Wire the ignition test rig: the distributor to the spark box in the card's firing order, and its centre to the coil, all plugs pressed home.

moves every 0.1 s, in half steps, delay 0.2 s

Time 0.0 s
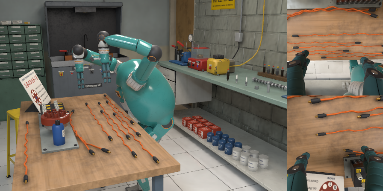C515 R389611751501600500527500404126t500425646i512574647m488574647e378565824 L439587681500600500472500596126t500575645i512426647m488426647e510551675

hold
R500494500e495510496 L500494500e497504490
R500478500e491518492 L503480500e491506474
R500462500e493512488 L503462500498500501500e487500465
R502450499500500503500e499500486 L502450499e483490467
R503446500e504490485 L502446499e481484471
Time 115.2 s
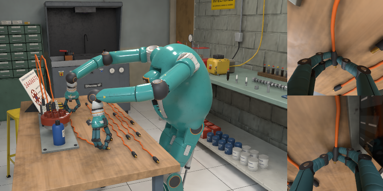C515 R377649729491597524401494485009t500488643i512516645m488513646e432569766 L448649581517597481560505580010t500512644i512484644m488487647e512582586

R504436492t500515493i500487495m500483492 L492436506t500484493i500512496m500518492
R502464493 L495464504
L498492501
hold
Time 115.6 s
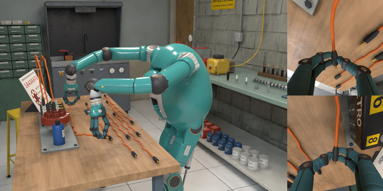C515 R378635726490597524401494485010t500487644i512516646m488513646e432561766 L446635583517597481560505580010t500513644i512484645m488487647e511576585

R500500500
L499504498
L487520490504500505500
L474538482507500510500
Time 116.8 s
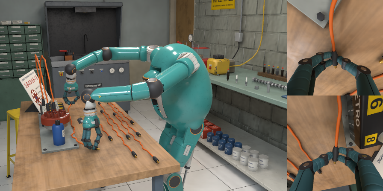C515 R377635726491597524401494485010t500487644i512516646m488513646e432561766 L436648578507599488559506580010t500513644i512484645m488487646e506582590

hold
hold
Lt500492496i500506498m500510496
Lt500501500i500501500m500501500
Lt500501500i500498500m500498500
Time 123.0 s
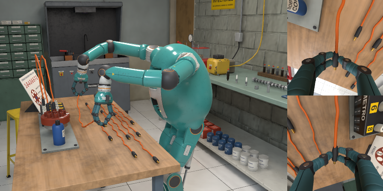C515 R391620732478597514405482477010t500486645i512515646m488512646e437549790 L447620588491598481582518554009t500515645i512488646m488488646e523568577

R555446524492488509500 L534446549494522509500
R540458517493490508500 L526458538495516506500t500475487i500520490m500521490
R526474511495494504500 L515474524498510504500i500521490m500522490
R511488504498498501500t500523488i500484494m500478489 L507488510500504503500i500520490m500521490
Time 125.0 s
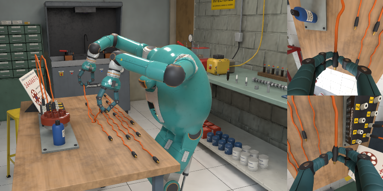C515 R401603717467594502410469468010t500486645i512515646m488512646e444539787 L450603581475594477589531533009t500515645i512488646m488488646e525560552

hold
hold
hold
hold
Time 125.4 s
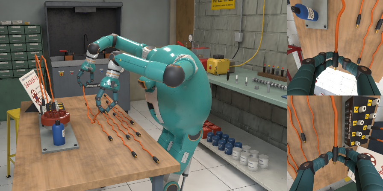C515 R401603716467594502410469468010t500486645i512515646m488512646e444539785 L450603579475594477589531532009t500515645i512488646m488488646e525560550

Lm500518492
hold
hold
hold
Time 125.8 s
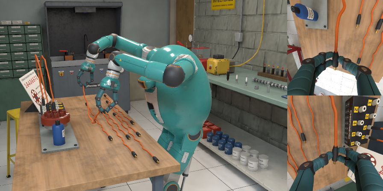C515 R401603715467594502410469468010t500486645i512515646m488512646e444539785 L450603579475594477589531532009t500515645i512488646m488488646e525560550

R498494504496500498500 L498494504506502501500
R497486512489500496500 L496486511514504502500
R495476521478498491500 L493474520522506503500
R492468526472496489500 L492466526528510504500
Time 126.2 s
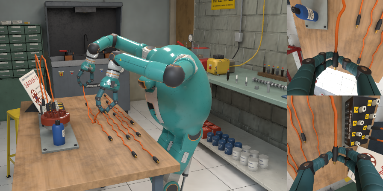C515 R400602716467595501410469468010t500486645i512515646m488512646e444539786 L450602579475594479589531532009t500515645i512488646m488488646e525560550

R490464530466498488500 L490462530534510505500
R489462533466498488500 L488462531536510505500
R489462533466498488500 L488462531536512505500
R490464530465498486500 L487462530536512505500
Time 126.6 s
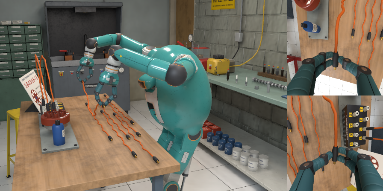C515 R399596721475595482408471473010t500486645i512515646m488512646e453539795 L448596585471596500591527533009t500515645i512488646m488488646e527559550

R488462531465496486500 L488462531536512505500
R488462531466496488500 L488462531535512504500
R490462530466498488500 L488462531535510504500
R490464530466498488500 L487462532536510505500
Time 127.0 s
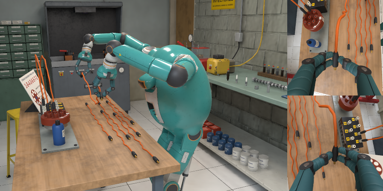C515 R396587727485589457406474479010t500486645i512515646m488512646e461539802 L445587593469591528592522531009t500515645i512488646m488488646e528560549

R491468522469500488500 L483466535535506507500
R492472509469506488500 L478472541532502506500
R494480489473516490500 L470480554528492504500t500482492m500519491
R494486472477524492500 L463486565525482504500
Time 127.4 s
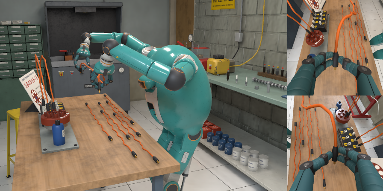C515 R394579733493577436404478484010t500486645i512515646m488512646e465539805 L442579601468578553594517530009t500515645i512488646m488488646e525564550

R496490461480528493500 L457490569522476503500e476510508
R498492457480530493500 L456492572521474502500t500480491i500516493m500519491
R498492454478530491500 L455492573521474502500
R498490454480532493500 L455492573522474503500t500477489i500518492m500521490
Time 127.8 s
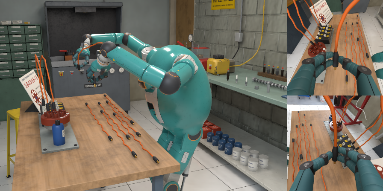C515 R393575727486564425402483504010t500486645i512515646m488512646e467539806 L433575615459566563589513544009t500515645i512488646m488488646e520568552

R497492455480532493500 L455494573521474505500t500475487i500520490m500523488
R497494455480532493500 L455494573521474505500t500473486i500521490m500524487
R492504459482530496500 L452500560521476505500
R488512464483528500500 L448508544519478506500
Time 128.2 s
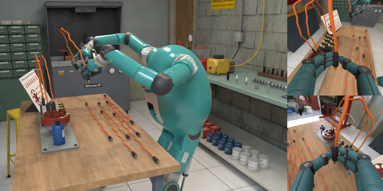C515 R392573717471554421405492529010t500486645i512515646m488512646e470539807 L423573631445555563578507562009t500515645i512489646m488489646e512570555

R485524474485524504500 L449518515515484506500
R482532486490518507500t500519491m500483492 L456524491512490509500
R478536491493516508500 L459530481507494510500t500476488i500519491m500522489
R481530494495514506500e486502491 L465524483506496508500t500482492i500515494m500518492
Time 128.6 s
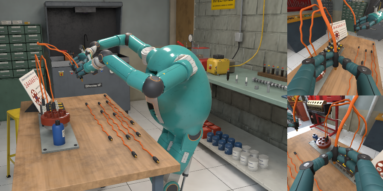C515 R389575709455544422413498549010t500486645i512515646m488512646e468539807 L411574640434544561568501574009t500515645i512489646m488489646e504574560

R486522495496510505500e491498492 L475518486505496506500
R490514497496506505500e492498493 L483512490504498505500
R493518498500504503500 L486514491502498503500
R492512499501506504500 L486506491
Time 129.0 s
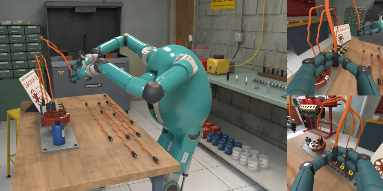C515 R385581708445538426418496558010t500486645i512515646m488512646e465540806 L404579637429537560565501576009t500515645i512488646m488489646e505580562

R493512500498506504500 L486510491502498503500
R492514499496506505500 L486512491502498503500
R493514498498506504500e494520502 L486510491502498503500
R492512499498506504500e493516500 L486510491502498503500
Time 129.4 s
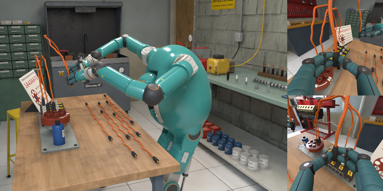C515 R384585707443537427420494560010t500486645i512515646m488512646e464543805 L401582635428534560564501577009t500515645i512489646m488489646e504583562

R490508497498506504500e492524503 L487512492502498503500
R492510499498506504500e492524503 L487506492501498504500
R490524497498506504500e488536501 L479520488502498503500e500508503
R480534493496512508500 L462528479506496508500e495526514
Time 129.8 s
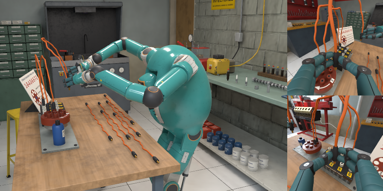C515 R382587707438533429423493563010t500486645i512515646m488512646e462547806 L398584633426531560563501578009t500515645i512489646m488489646e504585563

R471544491494516512500 L449532468510494513500e492540526
R467560489491520514500t500520490i500488496m500482492e480622490 L441548464511494512500t500480491i500516493m500519491
R462562489490522517500e489652478 L430546460511494514500t500481491i500515493m500518491
R462568489491522514500t500522489i500486495m500481491e498664467 L429556465511492514500
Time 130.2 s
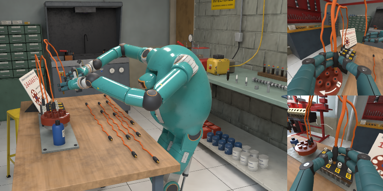C515 R378595706431528433429491570010t500486645i512515646m488512646e459561805 L390590629423525559561501579009t500515645i512489646m488489646e503591566

R462558486493518510500t500524487i500484493m500478489e505640456 L440548480507494512500t500478490i500517492m500520490
R465550483496512505500t500526485i500482492m500476488e503608453 L453546497505496506500t500476488i500519491m500522489
R467534479e498572457 L461530511t500473485i500521489m500524487
R476534481t500522489i500486495m500480491e495548464 L472534516t500475487i500520490m500523488
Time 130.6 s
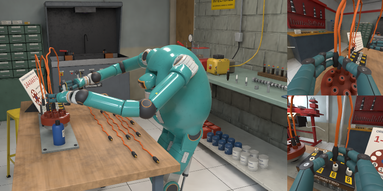C515 R369609703420517443441490580009t500487645i512515646m488512646e457592799 L376601622419513558558501581009t500515645i512489646m488489646e497603579

R481516484t500518491i500489496m500482492e497530475 L481516514t500480491i500516493m500519491
R490512493e498516484 L490512507i500515493
Lt500481492i500514494m500518492
L500498500m500518491
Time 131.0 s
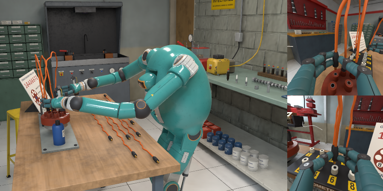C515 R363615699418515445443489582009t500487645i512515646m488512646e457604791 L369606625419511557558501582009t500515645i512489646m488489646e491605587

R502502499
hold
hold
hold
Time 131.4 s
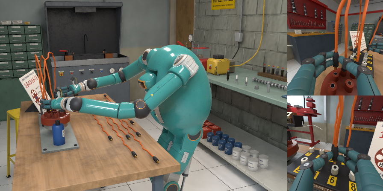C515 R363616699418515445443489582009t500487645i512515646m488512646e457605790 L369608625419511557557501582009t500516646i512489646m488489646e491606588

hold
R502506506501500502500 L503508500498500501500
R503512510e516520501 L506518498497500502500
R502516506500500503500 L504522499
R499516498 L500518503
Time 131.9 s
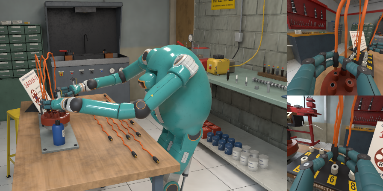C515 R363617700418515445443489581009t500487645i512515646m488512646e457605790 L369609625419511557557502582009t500516646i512489646m488489646e491606588

R495514496 L495512504
R496514498 L494514502
R499516498 L496516501
R500516500 L500518500
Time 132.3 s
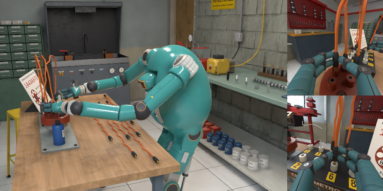C515 R362620700418514445443488582009t500487645i512515646m488512646e460610788 L369613625419511557558503582009t500516646i512489646m488489646e492608590

R498514501 L500518500t500477489i500516493m500519491
R498512501t500521489i500485494m500480490 Lt500475487i500518491m500521489
Rt500523488i500483493m500478489 Lt500472485i500520490m500523488
Rt500526486i500481492m500476488
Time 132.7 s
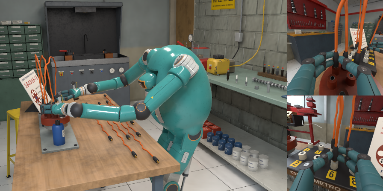C515 R363622700418514445443488581009t500487645i512515646m488512646e461612787 L369614625418511557557503582009t500516646i512489646m488489645e491609592

hold
R498510501 L499514498
R498516501t500525486 L499522498
R498520501 L500528500
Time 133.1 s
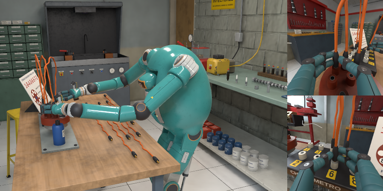C515 R363622700418514445443488581009t500487644i512515646m488512646e461612787 L369614626418511557557503582009t500515645i512489646m488489645e491609592

R497524500 L497532500
R496528501 L497534500
R496530501 L497532500
R497530500 L497536500t500472484i500521489m500521490
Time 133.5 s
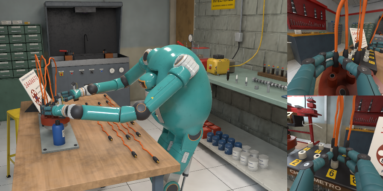C515 R363623700418512444443488581009t500487644i512515646m488512646e462614786 L369616626418510557558503582009t500515645i512489646m488489645e491610593

R497528500 L496538498
Ri500479491m500478490 L496540498
R496526501 L496536498
R498512501 L497518500
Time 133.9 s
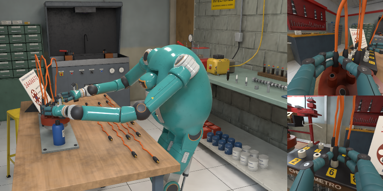C515 R363624700418512444443488581009t500488644i512515646m488512646e462615785 L369616626418509557558503582009t500515645i512489646m488489645e491610594

R498498501 L499498498
R498494501 L499494498498500497500
hold
R498500501 L499500498
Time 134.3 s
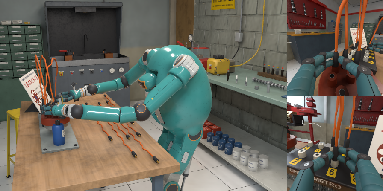C515 R363624700418514445443488581009t500488644i512515646m488512646e462614786 L369616626419511557558503582009t500515645i512489646m488489646e491610592

R498504501t500521489i500484493m500482492 L499506498
R500506500
Rt500523487i500482492m500480491
Rt500526485i500480490m500478489
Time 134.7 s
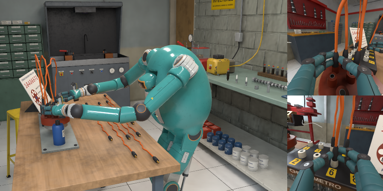C515 R363624700418514445443488582009t500487644i512515646m488512646e461614787 L369616626419511557558503582009t500515645i512489646m488489646e492610592

Rt500521489i500484493m500482492
Rt500519491i500485494m500483493
Rt500522488i500483492m500481491
R498508501t500518491i500486494m500484493
R498510501t500520490i500485494m500483493
Rt500521489i500484493m500482492
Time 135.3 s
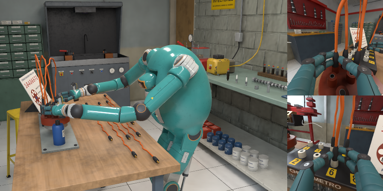C515 R363624700418514445443488582009t500487644i512515646m488512646e462614787 L369616626419511557558503582009t500515645i512489646m488489646e492610592

Rt500523487i500482492m500480490
Rt500526485i500480491m500478489
hold
Rt500516492i500487495m500486494 Lt500482492i500513495m500513495
Rt500503499i500498499m500498499 Lt500497499i500502499m500502499
Rt500499500i500501500m500501500 Lt500501500i500499500m500499500
Rt500498500i500502500m500502500 Lt500502500i500498500m500498500
Rt500497500i500503500m500503500 Lt500503500i500497500m500497500
R500504500t500497500i500503500m500503500 Lt500503500i500496500m500496500
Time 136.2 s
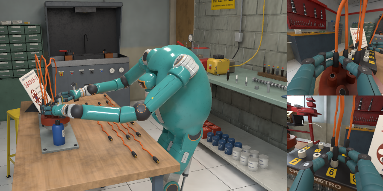C515 R363624700418513445443488581012t500486645i512517646m488514647e462614786 L369616625418511557557503582012t500517646i512488646m488488646e492610592

Ri500502500 Lt500502499
Ri500499500m500502500
Rt500498500i500499500m500503500 Lt500499500i500497500m500497500
Lt500499500
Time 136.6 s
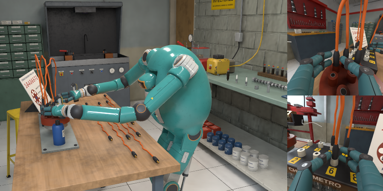C515 R363625700418514445443488582018t500483645i512520646m488516647e462614787 L369616625418511557557503582019t500521646i512484646m488484646e492610592

R505500504t500498500 L505500496
R522494513 L518496487m500498500
R537488527502498499500t500499501 L537490475499500498500i500499500
R551484542508496497500 L556484468496502498500t500501500e551500435
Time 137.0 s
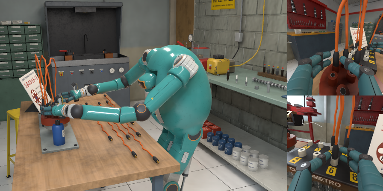C515 R364624701418514445443488582021t500480645i512519646m488519647e462614787 L370616625418511557557503582021t500520645i512482646m488482646e492610592

R550484548514492495500i500501500 L569484469491504494500e557486423
R534492547521486492500 L573492481483508487500
R519496546527482490500 L571498492475510483500
R513498545532482489500 L569504496474512482500
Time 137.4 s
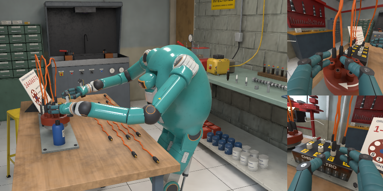C515 R374621710421520442439484578022t500480646i512519646m488519647e468605799 L383613618420517557559505581023t500521645i512481646m488480646e502610579

R513498545532482489500 L569502499473512480500
R514498546532482486500 L569502499473512480500
R511498544529484489500 L563502498475510483500
R506498535521490492500 L545504497480506487500
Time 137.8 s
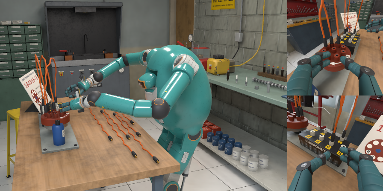C515 R377621719432540439428473563023t500480646i512520646m488519647e464577808 L398614617428539557566512574023t500521645i512481646m488480646e511599565

R507502522515492494500 L529504499488504491500
R505500516511494494500 L523500501490504493500
R506502515509494496500 L523502501490506493500
R506502515511494494500 L522500499491504494500
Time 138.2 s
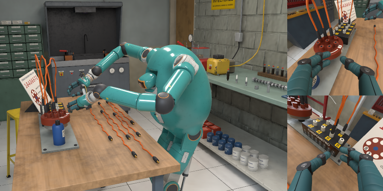C515 R379621726439553441421468553023t500480646i512520646m488519647e462556807 L408614617434552554570515570023t500521645i512481646m488480646e516591559

R505502514511494494500 L523502501492504493500
R505502514509494496500 L522500499492504493500
R505502514509494496500 L520500500492504493500
R504502515510496497500e501480494 L518500501492504496500
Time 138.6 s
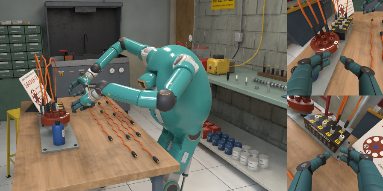C515 R380621729443559442418467547023t500480646i512520646m488519647e461547805 L413615617439559552573517566023t500521645i512481646m488480646e517588557

R505500514509494496500 L520502500492504496500
R507502512510492493500e506494501 L519502499491502494500e504484492
R501494512509492496500e508504507 L519498499491502494500e498488487
R513516518513490490500 L527530500490504487500e498502487
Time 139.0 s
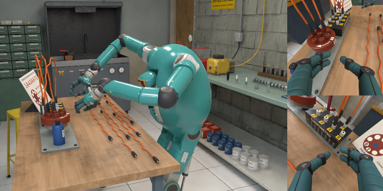C515 R381619732445563445417464543023t500480646i512520646m488519647e461541803 L417613616442564550575519563023t500521645i512481646m488480646e519584556

R506480528518486497500 L531486495481508491500
R515510541529482489500 L547516493474510482500
R515524544532482486500 L546532491473510480500
R511522544532482489500 L536528488473510480500
